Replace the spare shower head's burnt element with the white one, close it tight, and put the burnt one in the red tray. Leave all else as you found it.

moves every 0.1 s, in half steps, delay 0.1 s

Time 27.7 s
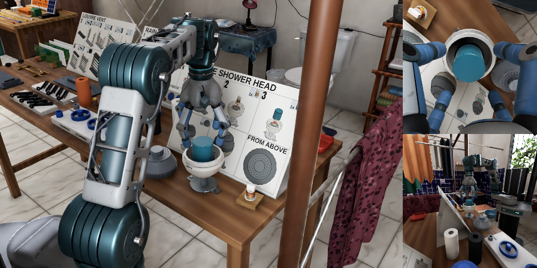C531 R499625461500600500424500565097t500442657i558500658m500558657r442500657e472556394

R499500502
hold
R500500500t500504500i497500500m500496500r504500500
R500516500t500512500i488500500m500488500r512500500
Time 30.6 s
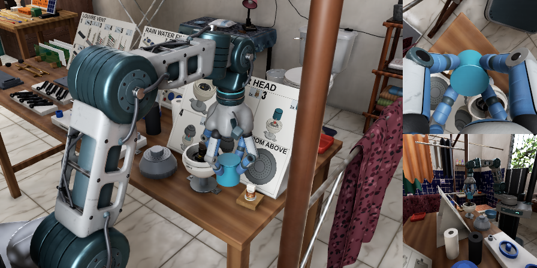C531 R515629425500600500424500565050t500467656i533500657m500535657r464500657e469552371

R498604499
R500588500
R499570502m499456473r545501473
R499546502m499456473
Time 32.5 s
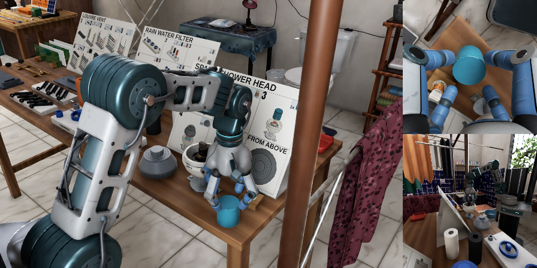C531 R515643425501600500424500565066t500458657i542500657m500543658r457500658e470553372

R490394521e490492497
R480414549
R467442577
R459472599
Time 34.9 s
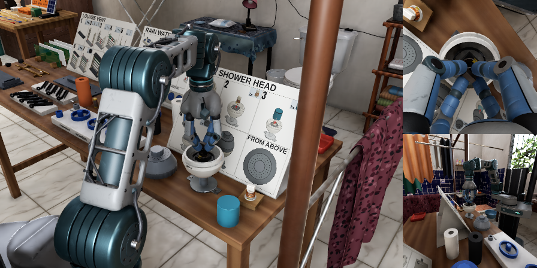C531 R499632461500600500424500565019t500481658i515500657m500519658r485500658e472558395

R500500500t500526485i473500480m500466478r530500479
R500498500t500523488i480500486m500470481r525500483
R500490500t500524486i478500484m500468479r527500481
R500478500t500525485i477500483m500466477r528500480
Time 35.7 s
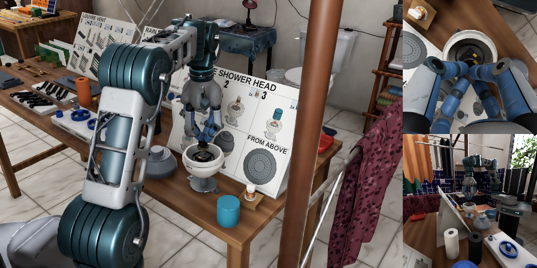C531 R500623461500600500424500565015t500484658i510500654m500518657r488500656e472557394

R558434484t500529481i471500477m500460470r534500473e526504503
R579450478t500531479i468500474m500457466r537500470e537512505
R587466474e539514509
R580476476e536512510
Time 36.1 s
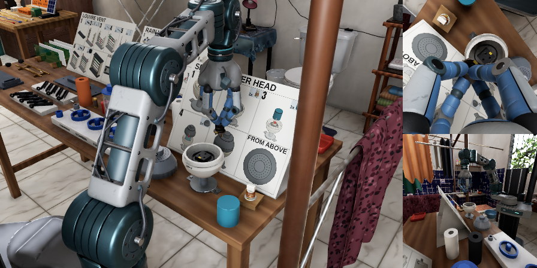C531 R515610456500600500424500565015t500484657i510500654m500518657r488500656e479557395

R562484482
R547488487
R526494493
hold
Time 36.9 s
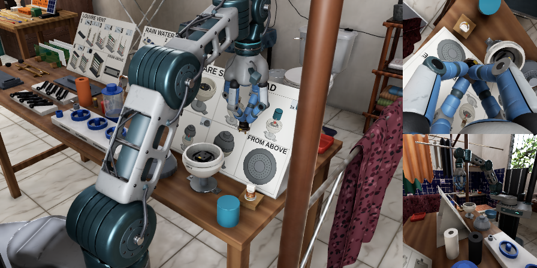C531 R525607454500600500424500565015t500484657i510500654m500518657r488500656e484559397

R500476500e500478500
R500460500e500464500
R498450499e502458501
R500448500e500454503
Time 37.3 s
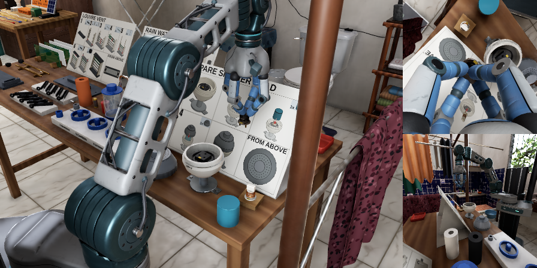C531 R525600453500600500424500565015t500484657i510500654m500518657r488500656e484553397

R500454500e500458503
R499464502e500464500
R500462500e500462500
R500462500e500460500
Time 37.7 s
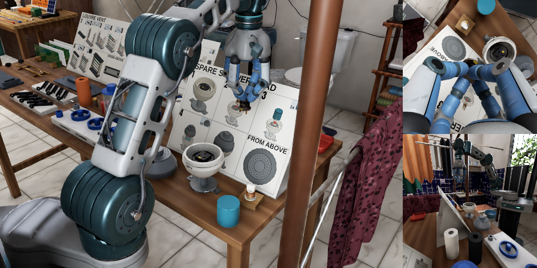C531 R525592453500600500424500565015t500484657i510500654m500518657r488500656e484546397

R499462502i469499476r536499471e500460500
R500464500e500460500
R500470500e500464497
R500484500e500474497
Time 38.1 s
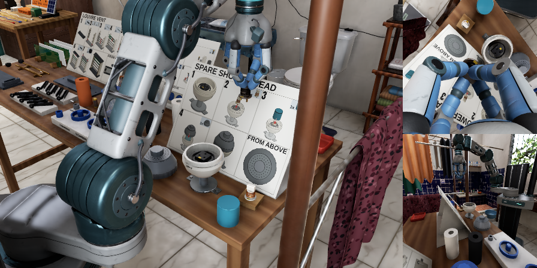C531 R525583454500600500424500565015t500484657i510500654m500518657r488500656e484536397

Ri470499476m499457465r536499471
hold
hold
hold
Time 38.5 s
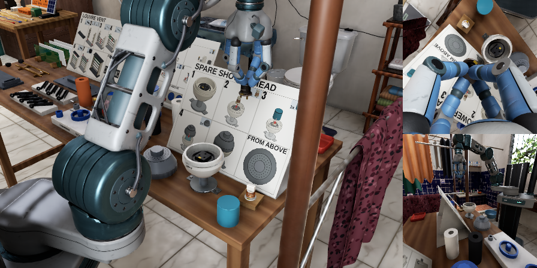C531 R525583453500600500424500565015t500484657i510500654m500517657r488500656e484534397

R499498502500498500500 B501500499
B506500497
B517500494
B532500490
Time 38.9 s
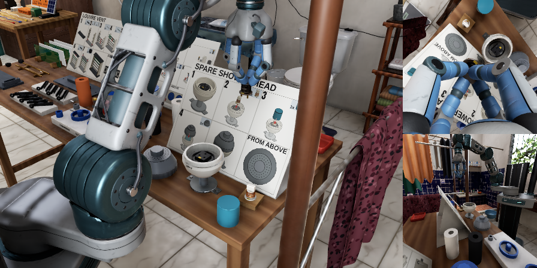C531 R527582455500600500424500565015t500484657i510500654m500517657r488500656e485534399

B544499486
B553499483
Ri470499476m499457464r536499471 B558499482
Ri470499476m499457464r536499471 B560499481
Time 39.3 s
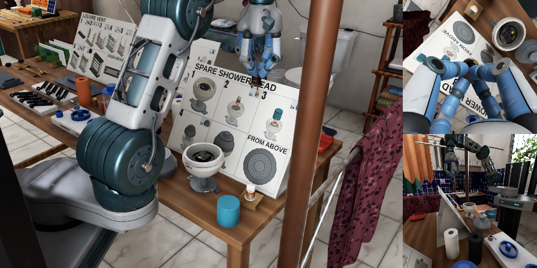C531 R536583472500600500428500569015t500484657i510500654m500517657r488500656e492534417

Ri470499476m499457464r536499471 B557499481
Ri470499477m499457465r536499471 B550499483
Ri470499477m499457465r536499471 B540500487
Ri470499477m499457465r536499471 B528500491
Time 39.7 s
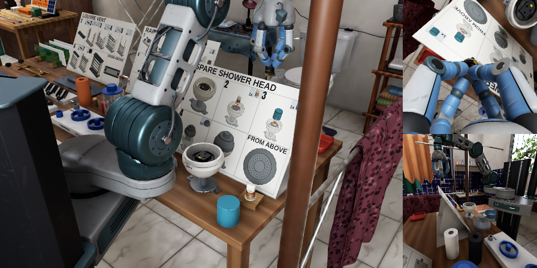C531 R547583487500600500431500573015t500484657i510500654m500517657r488500656e499534435

Ri470499477m499457464r536499471 B513500496
Ri470499477m499457464r536499471
Ri470499477m499457464r536499471
Ri470499477m499457464r536498471
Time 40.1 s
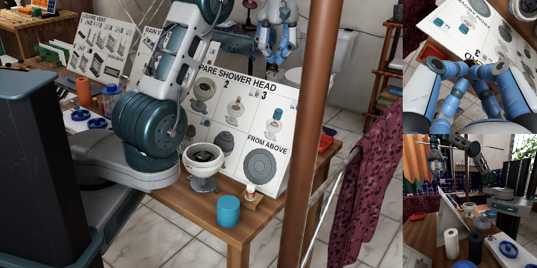C531 R548582489500600500432500573015t500484657i510500654m500517657r488500656e500534438

Ri470498477m499457464r536498471
Ri470498477m499456464r536498471
Ri470498477m499456464r536498471
Ri471498477m499456464r536498471
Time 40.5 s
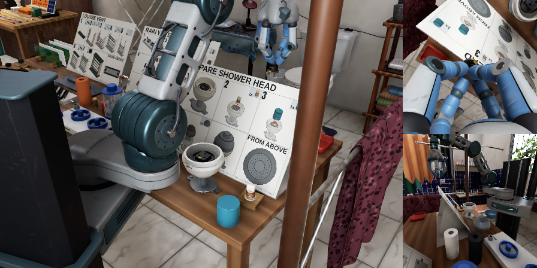C531 R548583489500600500432500573015t500484657i510500654m500517657r488500656e500534438

Ri471498477m499456464r536498471
Ri471498477m499456464r536498471
Ri471498477m499456464r536498471
R510500506i471498478m499456464r536498472
R537500521i471498478m498456464r536498472
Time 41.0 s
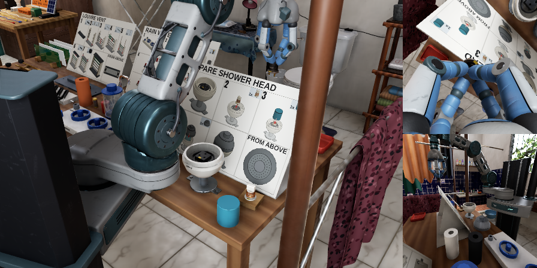C531 R548583489500600500432500573015t500484657i510500654m500517657r488500656e500534437

R563502537i471498478m498456464r536498472
R584508550i471498478m498456464r536498472
R588520551i471498478m498456464r536498472
R584544550i471498478m498456464r536498472
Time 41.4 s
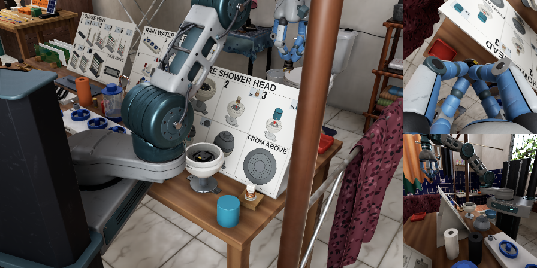C531 R564584498499600500432500573015t500484657i510500654m500517657r488500656e513543453

R573566543i471498478m498456464r536498472
R563582534i471498478m498456464r536498472e543560542
R554590529t499532479i471498478m498456464r536498472
R549596526i471498478m498456464r536498472
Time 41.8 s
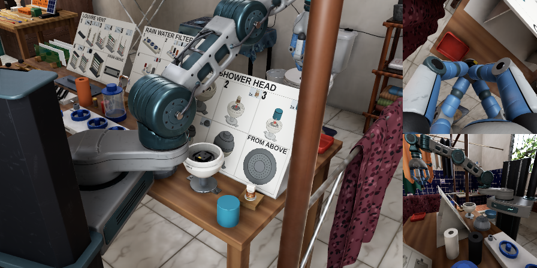C531 R578600506499600500432500573015t500484657i510500654m500517657r488500656e523555464

R542600525i471498478m498456464r536498472
R536602522i471498478m498456464r536498472
R531600519i471498479m498456464r536498472
R525592513i471498479m498456464r536498472
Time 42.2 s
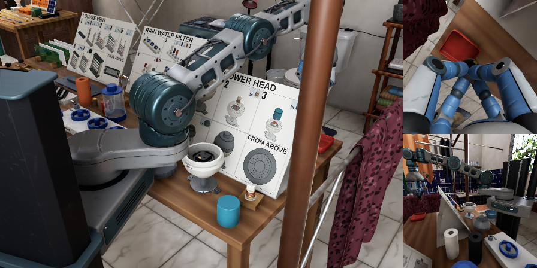C531 R585619510499600499432500573015t500484657i510500654m500517657r488500656e527562468

R518578510i471498478m498456463r536498471
R513560506i471498478m498456463r536498471
R507540504i471498478m498456463r536498471
R503520503i471498478m498456463r536498471
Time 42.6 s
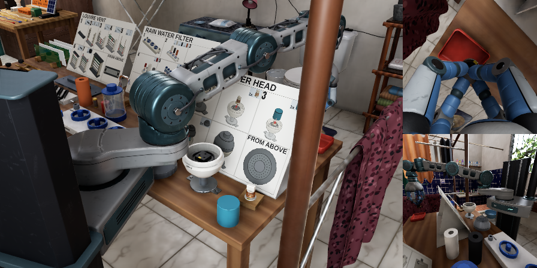C531 R588635512500600500432500573015t500484657i510500654m500517657r488500656e530572470

Ri471498479m498456464r536498472e500556513
Ri471498479m498456464r536498472
Ri471498478m498456463r536498471
Ri471498478m498456463r536498471
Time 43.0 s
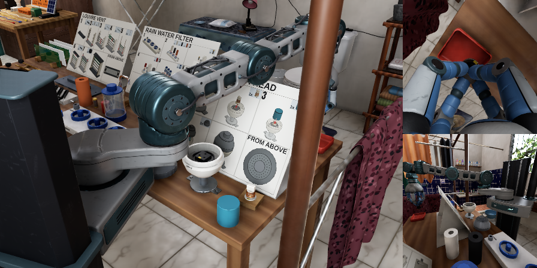C531 R589636512500600500432500573015t500484657i510500655m500517657r488500656e529580472

Ri471498478m498456463r536498471
Rt499532479i472498479m498456464r536498472
Ri472498479m498456464r536498472
Ri472498479m498456463r536498472
Ri472498479m498456463r536498472
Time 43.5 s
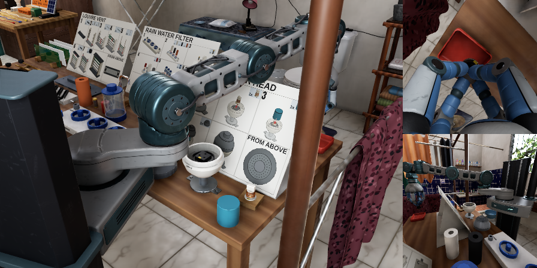C531 R588636512500600500432500573015t500484657i510500655m500517657r488500656e529579472

Ri472498479m498456463r536498472
Ri472498479m498456463r536498472
Ri472498479m498456463r536498472
Ri472498479m498456463r536498472
R503502500i472498479m498456463r536498472
R508508499498500499500i472498479m498456463r535498472
R513516500i472497479m498456463r535498472e505470509
R513522500498500499500t499532478i472497479m498456463r536498472e503460513
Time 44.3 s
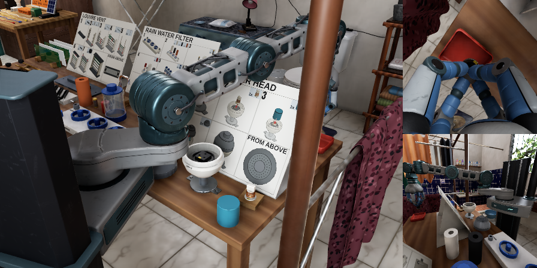C531 R590637512500600499432501573015t500484657i510500654m500517657r488500656e530576473

R504524501t499532478i472497479m498456463r536498472e496452515
R496522502t499532478i472497479m498456463r535498472e491454514
R490522499502500501500i472497480m498456463r535497472e487462510
R488516498i472497480m498456463r535497472e489470507
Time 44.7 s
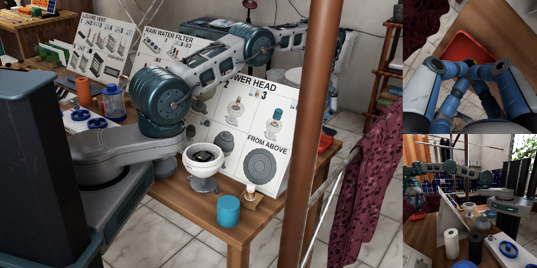C531 R590642512500600499432501573015t500484657i510500654m500517657r488500656e529570475

R490508499i472497480m498456463r535497472e490480502
R497502500501500498500i472497480m498456463r535497472
Ri472497480m498456463r535497472
Ri472497480m498456463r535497472
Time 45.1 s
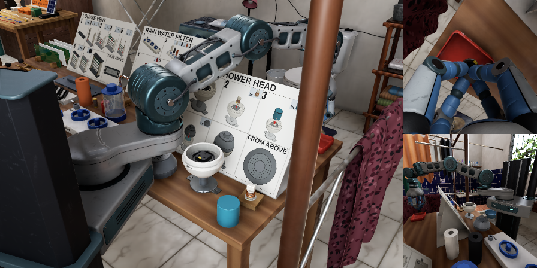C531 R589644512500600500432500573015t500484657i510500655m500517657r488500656e527565476

Ri472497480m498456463r535497472
R498504499i472497480m498456463r535497472
R498522499i472497480m498456463r535497472
R499540502499500502500i472497480m498456463r535497472
R499544502i472497480m498456463r535497472
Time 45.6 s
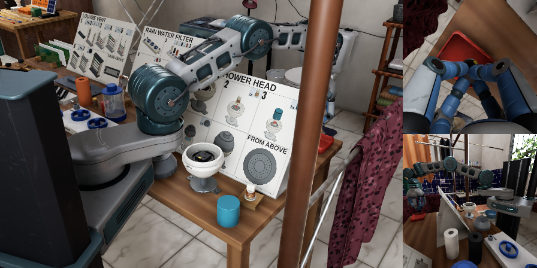C531 R588646512500600500432500573015t500484657i510500655m500517657r488500656e528565476

R500538500i472497480m498456463r535497472
R498526499i472497480m498456463r535497472
R500516500i473497480m498456463r535497472
R499508502t499532478i473497480m498456462r535497472
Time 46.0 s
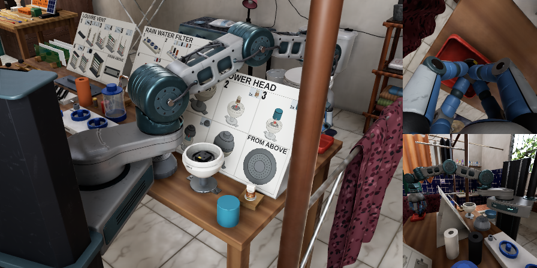C531 R588654512500600499432500573015t500484657i510500655m500517657r488500656e529570477

Rt499532478i473497480m498456462r535497472
Rt499532478i473497480m498456462r535497472
Rt499532478i473497480m498456462r535497472
Rt500524486i480498487m498466476r526498482
R500502500t500507497i494499497m499489495r508499496
R500500500t500499500i501500500m500501500r499500500
R500500500t500497500i503500500m500503500r497500500
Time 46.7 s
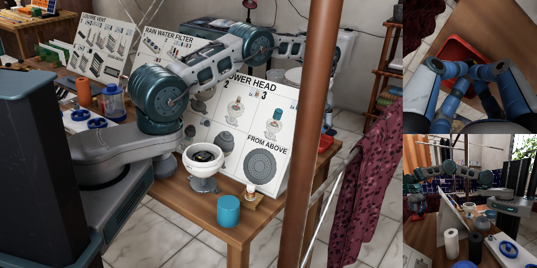C531 R588654512500600500432500573017t500483658i511500655m500518657r487500656e529570477

R500496500t500495500i506500500m500505500r494500500
R500474500t500482499i522500501m500518499r479500500
R500448500t500475499i529500502m500524500r472500501
R498424499t500482500i523500502m500518500r478500501
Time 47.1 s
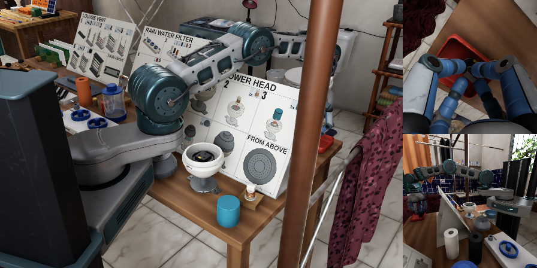C531 R588651512500600499432500573041t500470658i524500656m500530657r474500657e528567477

R496410499t500492500m500509500r489500500
R491400495500498500500m500502500
R485396493r499500500
R479396488500498503500i501500500
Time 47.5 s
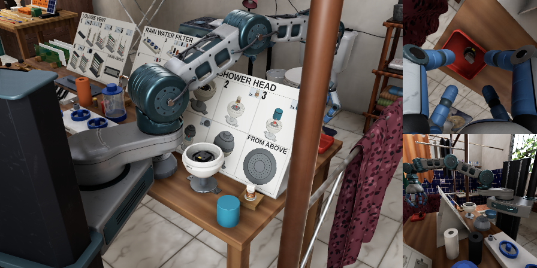C531 R587631512500600500431500573067t500457657i541500657m500543658r458500657e525558475

R476398485500496503500
R470402477500496500500
R463406469500496500500
R457412458499496502500
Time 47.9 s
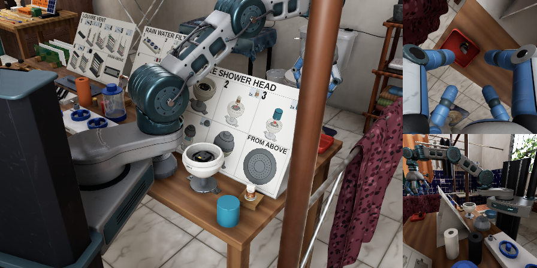C531 R583613509500600500430500571067t500457657i542500657m500543658r458500657e520549472

R454420449499496502500
R449430439499496502500
R442440433499496502500
R437458426499496502500
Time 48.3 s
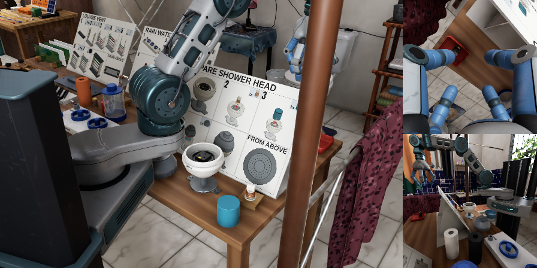C531 R573595498500600500428500569067t500457657i542500657m500543658r458500657e510535462

R434474426
R433488431499498502500
R439498439
R452504452499498502500
